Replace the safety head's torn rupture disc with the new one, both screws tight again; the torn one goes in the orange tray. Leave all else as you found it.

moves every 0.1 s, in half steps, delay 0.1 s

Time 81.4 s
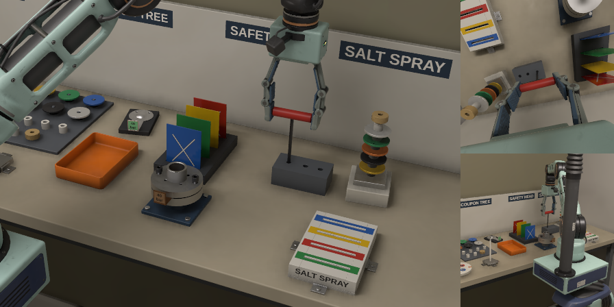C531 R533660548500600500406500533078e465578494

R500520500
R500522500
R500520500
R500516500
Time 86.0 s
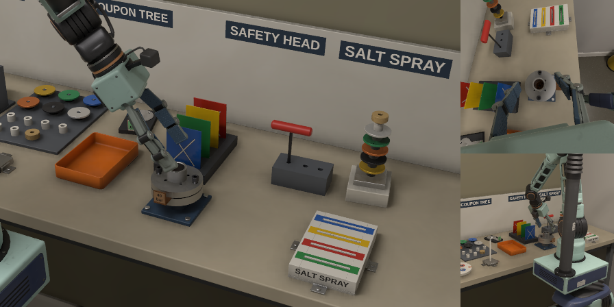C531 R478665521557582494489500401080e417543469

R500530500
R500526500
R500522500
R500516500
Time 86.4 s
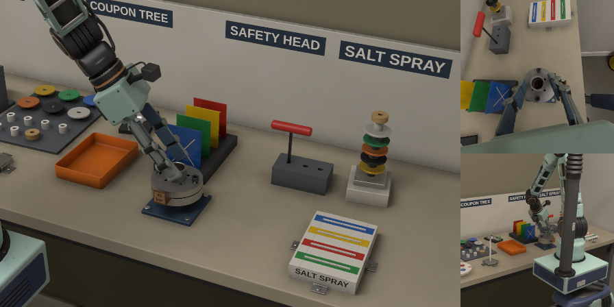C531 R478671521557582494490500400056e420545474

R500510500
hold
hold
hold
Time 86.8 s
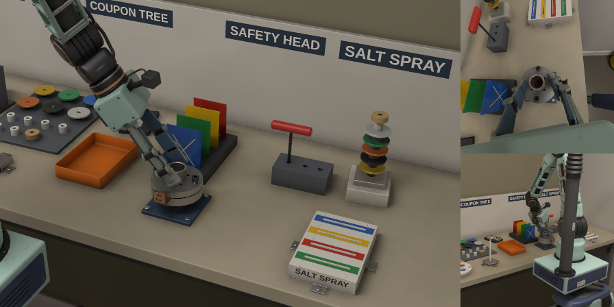C531 R478674521557582495490500400056e422546476

R500500500500500500460
R500500500498500499460
R500500500498500499460
R500500500500500500460
R500500500500500500464
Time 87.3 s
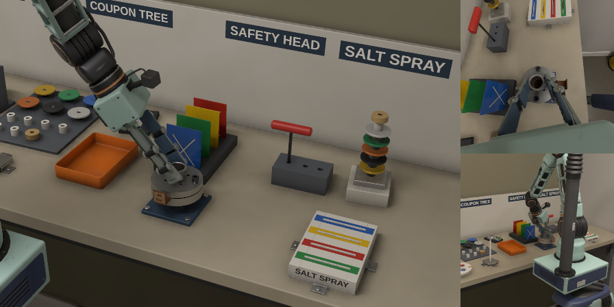C531 R478674521557582494490500400036e422546476

hold
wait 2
R500498500
R500496500
R500490500
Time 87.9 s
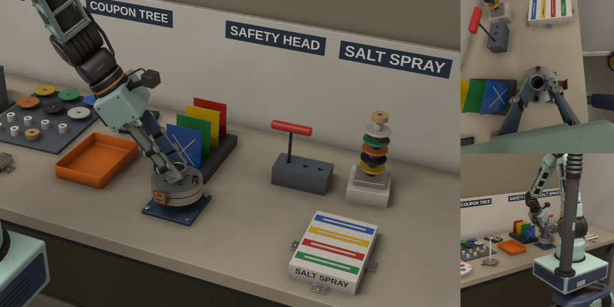C531 R478674521557582494490500400035e422546476

R500486500
R500484500
R500486500
R498484499501500498500
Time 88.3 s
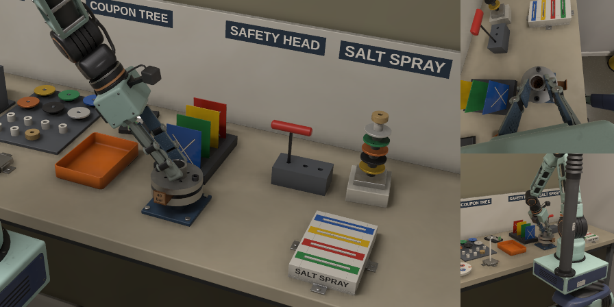C531 R478672521557582494490499400035e421545474

R498486499
hold
hold
R499492502
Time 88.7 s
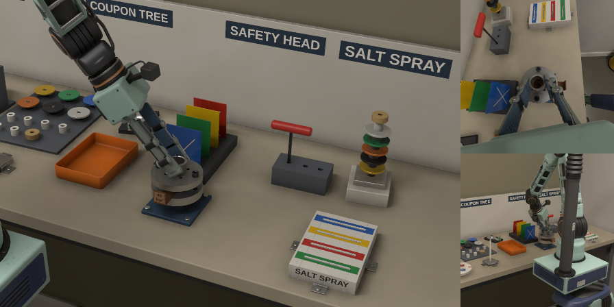C531 R478670521557582494490500400035e420545473

R497482501
R498464499
R500448500
R499438502
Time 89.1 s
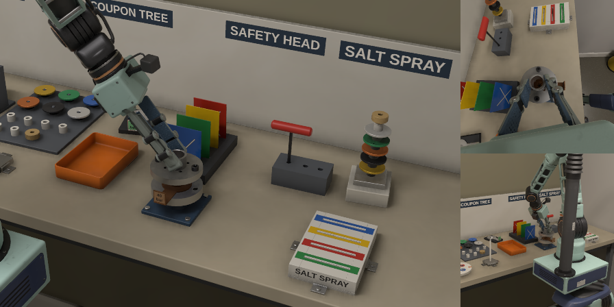C531 R478664521557582494490500400035e417543468

R499438502
R500452500
R501468498
hold
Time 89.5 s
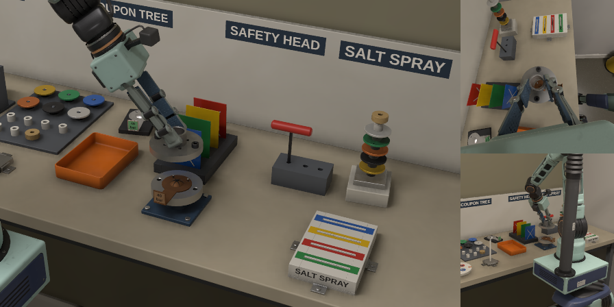C531 R478654521557582494490500400035e412541462

R500494500
hold
hold
B499501500
hold
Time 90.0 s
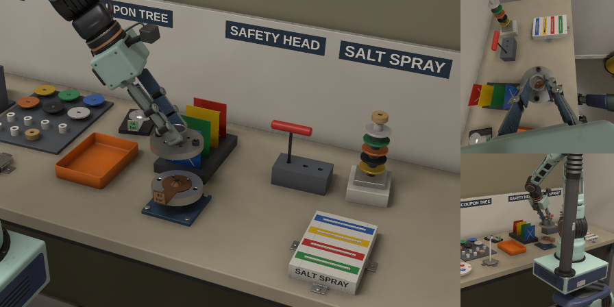C531 R478654521557582494490500400035e412541462

hold
hold
B500501500
hold
B499501500
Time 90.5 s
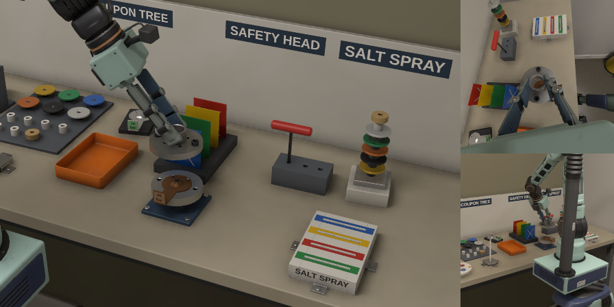C531 R478654521557582494490500400035e412541462

B499501500
B499502500
R497496501 B499502500
B498502500
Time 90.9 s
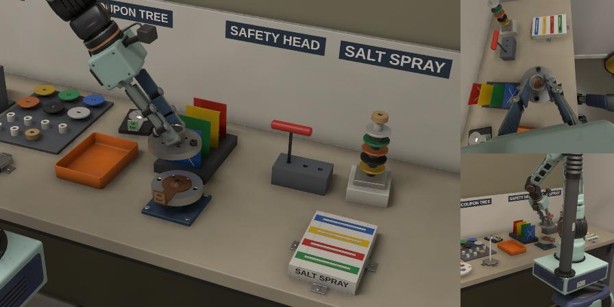C531 R477654521557582494490500400035e411541462

B498503500
B498503500
B498503500
B498503500
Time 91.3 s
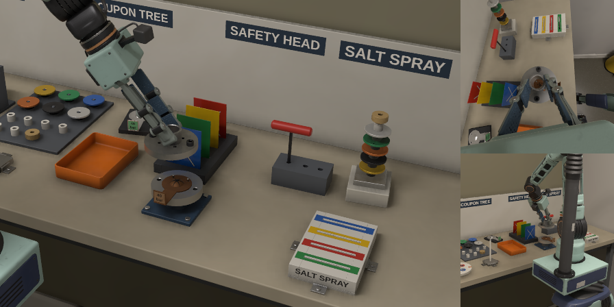C531 R475654521557582494490500400035e409541461

B498503500
B498504500
B498504500
B498504500
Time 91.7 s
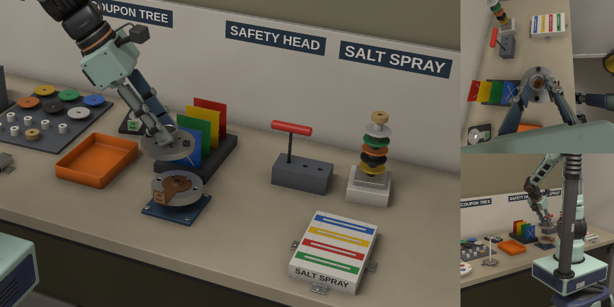C531 R474654521557582494490500400035e407541461

B497504500
B497504500
B497505500
B497505500
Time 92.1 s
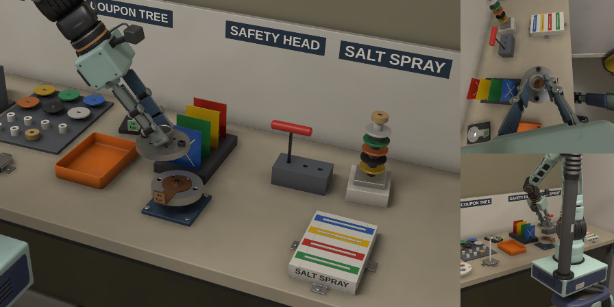C531 R472654520557582494490500400035e406541461

B497504500
B498504500
B498505500
B497505500
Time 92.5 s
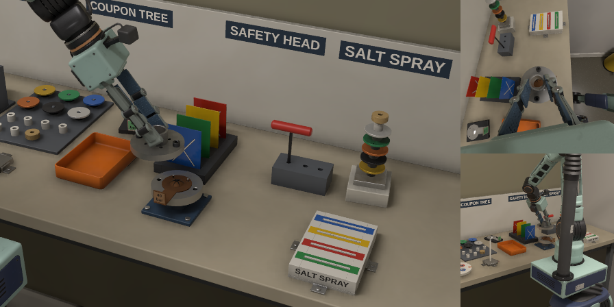C531 R469654520557582494490500400035e403541460

B497505500
B497504500
B497504500
B497504500
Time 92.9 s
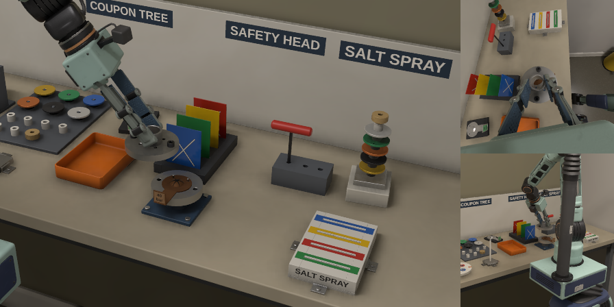C531 R467654519557582494490500400035e401541460

B497505500
B498505500
B498504500
B498503500
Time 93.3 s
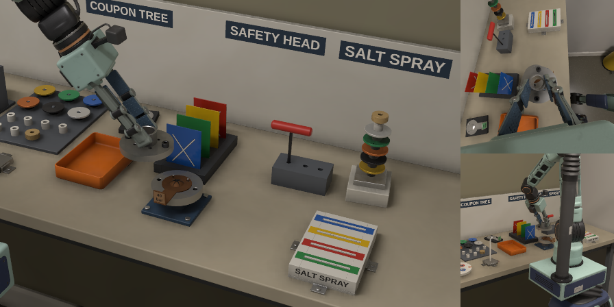C531 R465654519557582494490500400035e399541459

B497503500
B498504500
B498504500
B498503500
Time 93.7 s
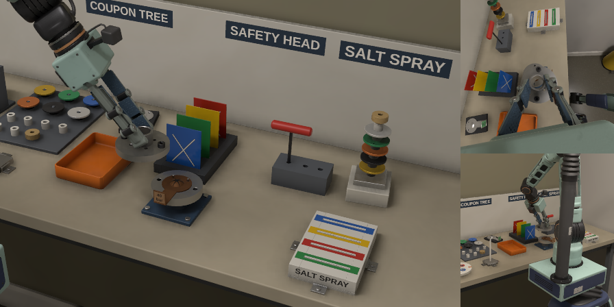C531 R463654519557582494490500400035e397541459

B498502500
B499502500
B499503500
B499502500
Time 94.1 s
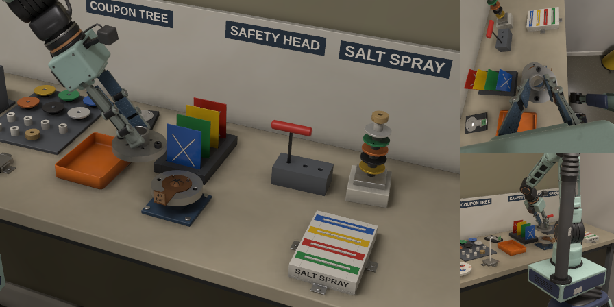C531 R461654518557582494490500400035e395541459

B499502500
B499501500
B499501500
hold
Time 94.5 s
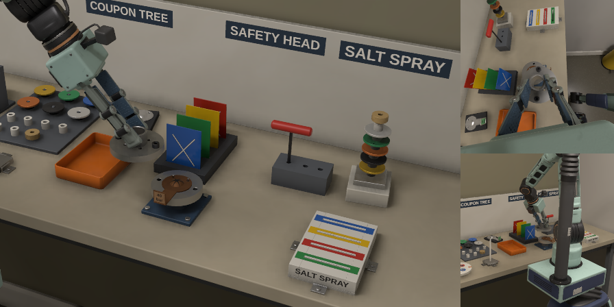C531 R461654518557582494490500400035e395541459

hold
hold
B499501500
hold
hold
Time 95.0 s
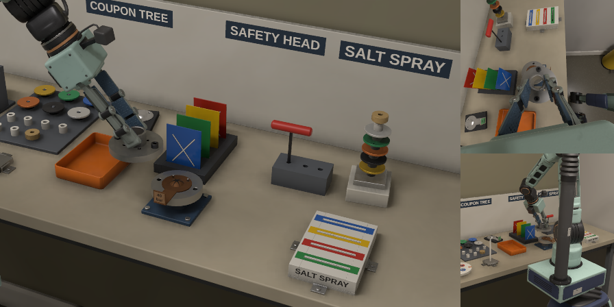C531 R460654518557582494490500400035e394541459

hold
B500501500
hold
B499502501
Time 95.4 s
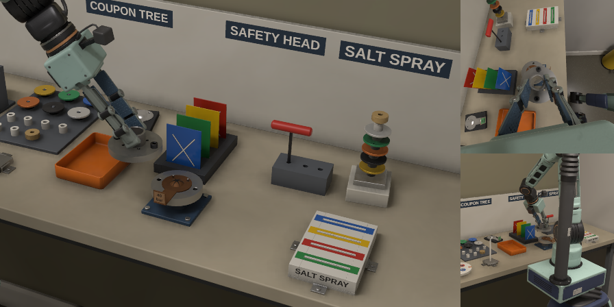C531 R460654518557582494490500400035e394541459

hold
B498502500
B498502499
B498503500
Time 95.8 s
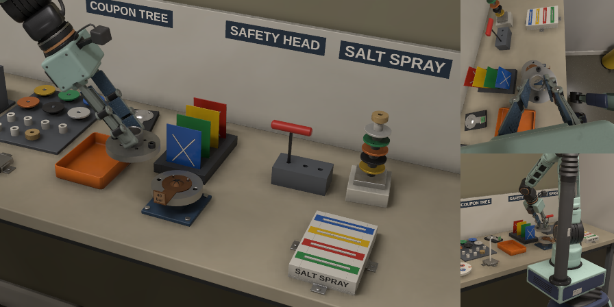C531 R459654518557582494490500400035e393541458

B499503500
B499503500
B498503500
B497504500
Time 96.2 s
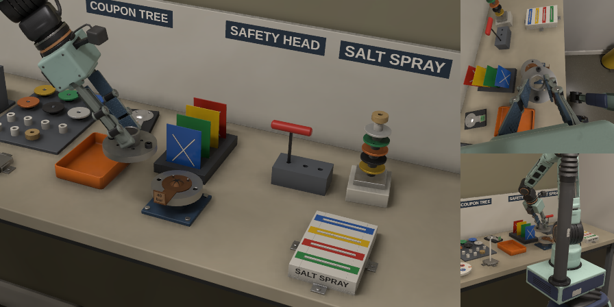C531 R458654518557582494490500400035e392541458

B498504500
B498504500
B498504500
B497504500
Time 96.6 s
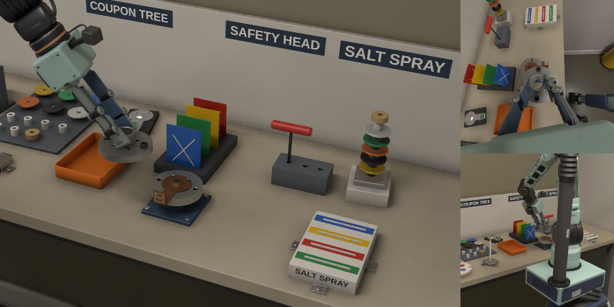C531 R456654518557582494490500400035e390541458

B497504500
B497504500
B497505500
B497505500
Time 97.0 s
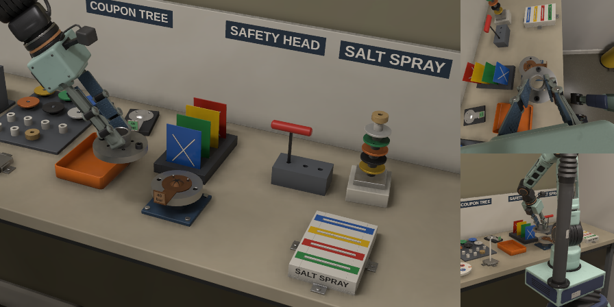C531 R453654517557582494490500400035e387541457

B497504500
B497504500
B497505500
B498505500
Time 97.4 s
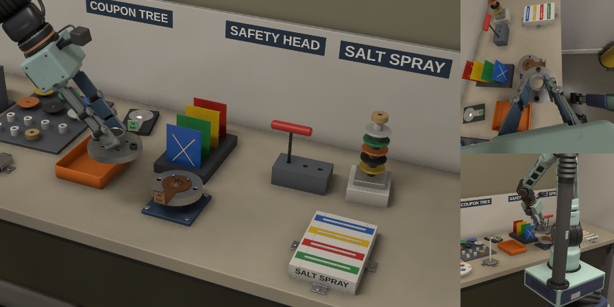C531 R451654516557582494490500400035e385541457

B498504500
B497504500
B497504500
B497505501
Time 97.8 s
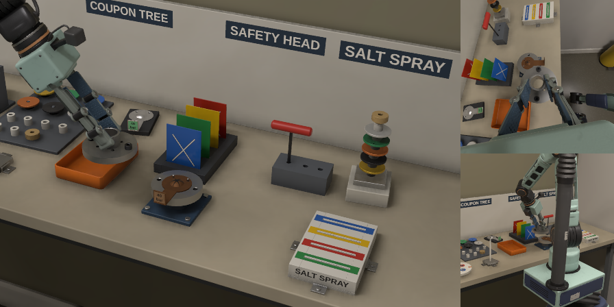C531 R448654516557582494490500400035e383541456

B498504501
B498504500
B498504499
B498504500
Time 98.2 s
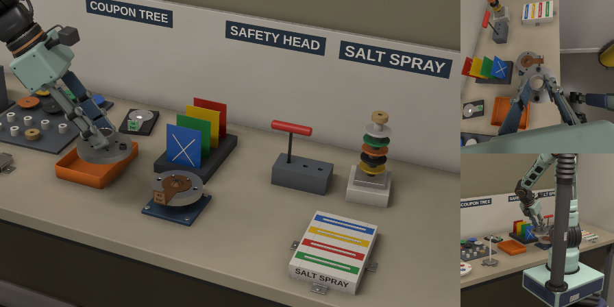C531 R446654516557582494490500400035e381541456

B498503500
B498503500
B498502500
B498502500
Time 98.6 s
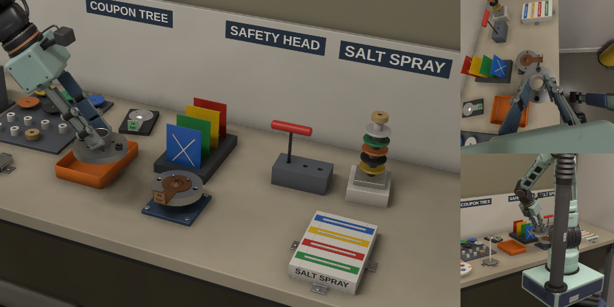C531 R445654516557582494490500400035e379541456

B499502500
B499502500
B499502500
hold
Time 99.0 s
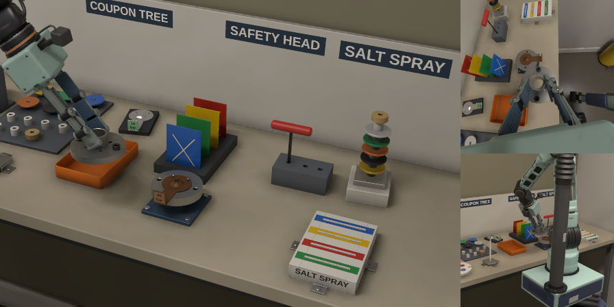C531 R444654515557582494490500400035e378541456

B499501500
hold
hold
hold
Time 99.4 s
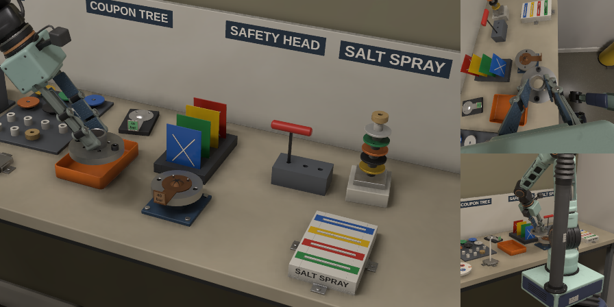C531 R443654515557582494490500400035e378541456

hold
R500502500
R502512501
R503530502
R505548503
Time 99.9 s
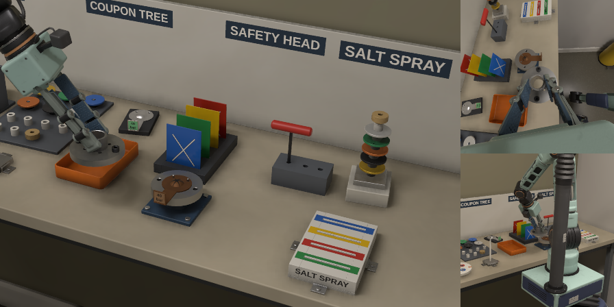C531 R444655515557582494490500400035e379542457

R502564501
R500574500
R498570499
R498562499
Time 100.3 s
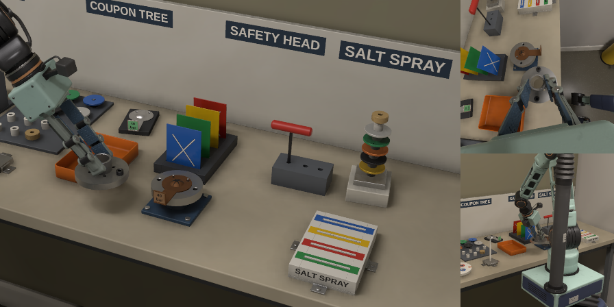C531 R445669516558582495491500400035e385545467

R497540501
R498522499
hold
R498498499
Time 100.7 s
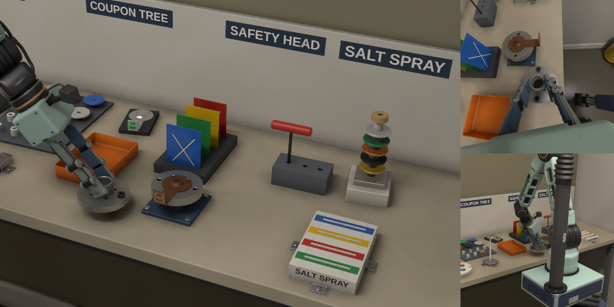C531 R445679516557582495491500400035e390548475

hold
hold
R500500500
R500506500
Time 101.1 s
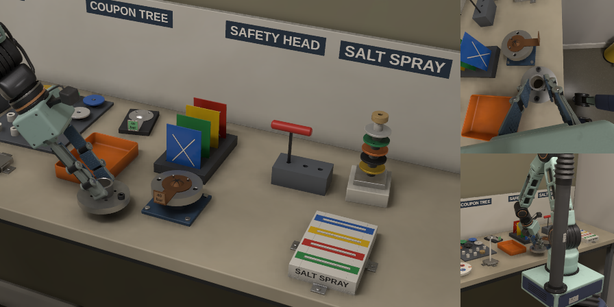C531 R445680516557582495491500400035e390548475

R498512499
R498514499
R498516499
R498516499
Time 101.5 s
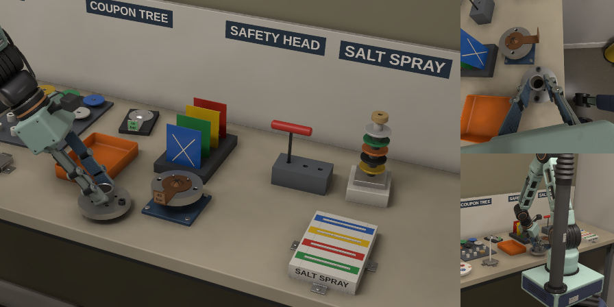C531 R445683516557582495490500400035e392550478

R498514499
R498508499
R498506499
hold
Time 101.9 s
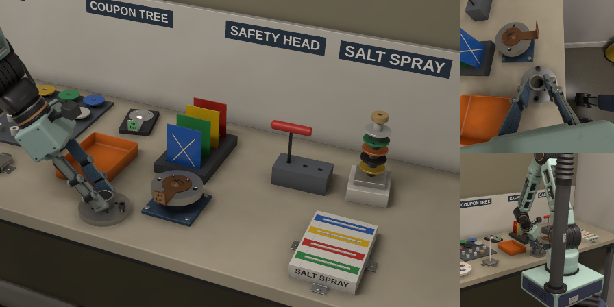C531 R445687516557582494491500400035e393551481

R498502499
hold
hold
R500496500
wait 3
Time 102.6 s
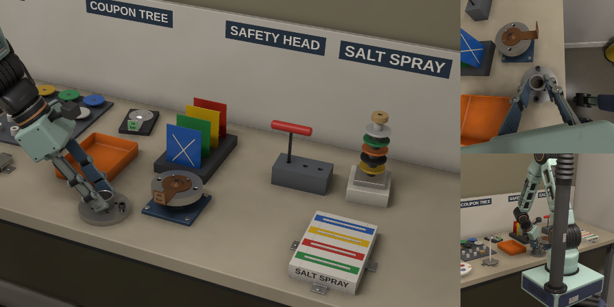C531 R445686516557582495491500400035e393551481

R500500500500500500521
hold
hold
hold
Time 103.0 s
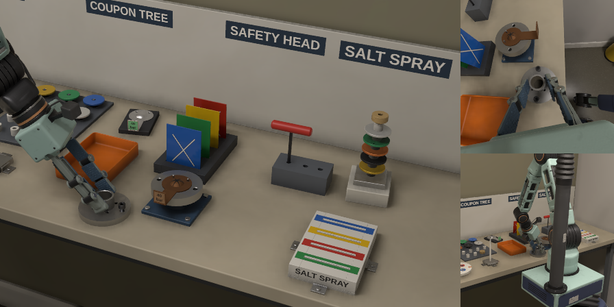C531 R445686516557582495491500400054e393551481

hold
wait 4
R500498500
R500490500
R500482500
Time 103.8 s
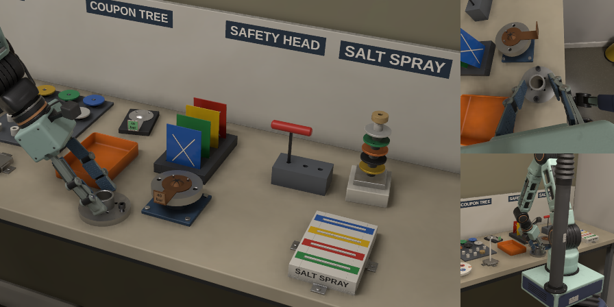C531 R445686516557582495491500400057e393551480

R498476499
R500472500
R504468498500502500500
R512462496500504500500
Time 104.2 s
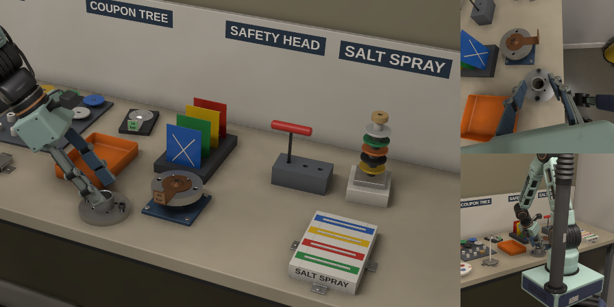C531 R445681516557582494490500400057e391549477

R527454491500510500500
R544446485500514500500
R564450476500520500500
R579460471500522500500
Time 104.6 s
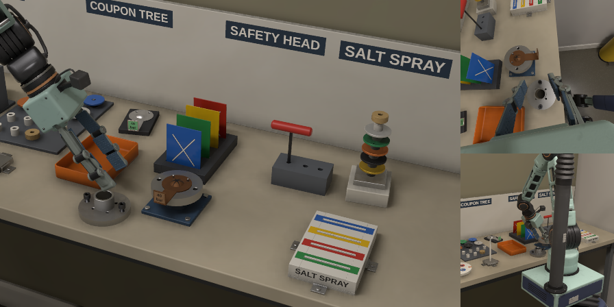C531 R454669512556582489480500402057e389546468

R584476469500522500500
R579490471500518500500
R556498478499512497500
R535500484499508497500
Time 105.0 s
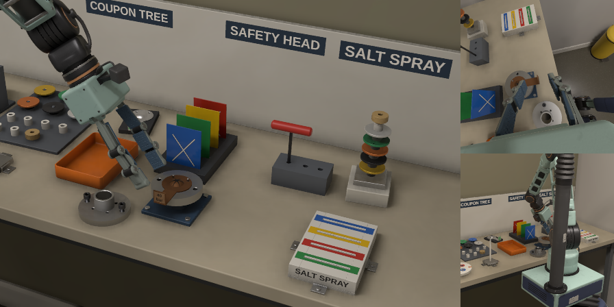C531 R469666507554582481467500405057e394547469

R516500493
hold
hold
hold
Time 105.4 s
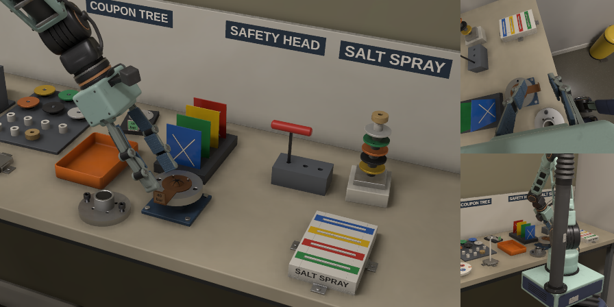C531 R472666505554582480465500406057e396548469

hold
R499502502500502500465
R498508503
R498516503
R497522501
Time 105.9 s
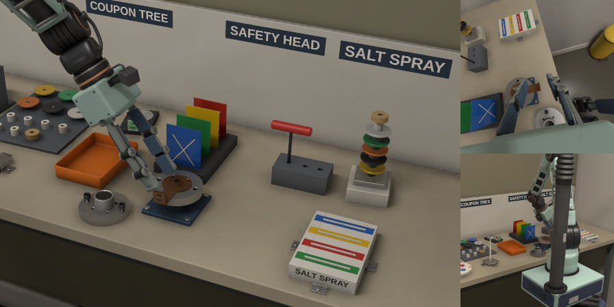C531 R472667506554582480465500406044e396548470

R499526502
R499530502
R500528500
R500524500
